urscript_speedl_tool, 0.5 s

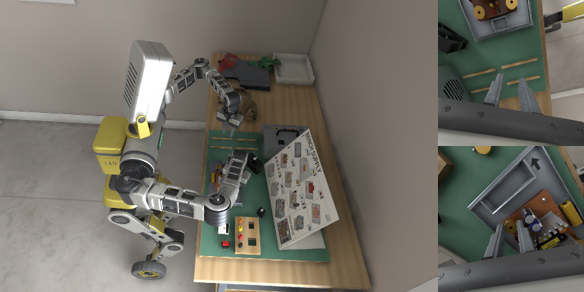R 127 1115 705, 0 100 0, -87 0 49, 22. L 99 1024 950, -1 100 0, -87 0 49, 28. Base. Camera 1988, 4 76 64, 100 -5 0

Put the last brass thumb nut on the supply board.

speedl(in_tool([0.001, 0.001, -0.002, 0.01, -0.01, -0.01]), a=5) # right
rq_move(169) # right
speedl(in_tool([0.000, 0.000, 0.000, 0.00, 0.00, 0.00]), a=5) # left
rq_move(190) # left
set_base([0.000, 0.000, 0.000])
